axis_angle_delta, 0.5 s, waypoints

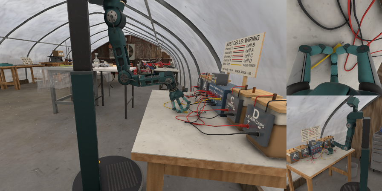R 465 -203 5, 30 -44 -85, -47 -84 27, 8, tips 0 -13 136, 12 7 135, -9 5 136. Base. Camera -56 -926 327, 31 92 -25, 95 -32 2

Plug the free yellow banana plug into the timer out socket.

position: 0.1 0.0 4.0; rotation: -0.80 -0.59 0.01 5.3; gripper: 0.0; thumb: 0.0 0.6 -0.3; index: -0.7 -0.4 -0.3; middle: 0.7 -0.4 -0.5
base: 0.0 0.0 0.0
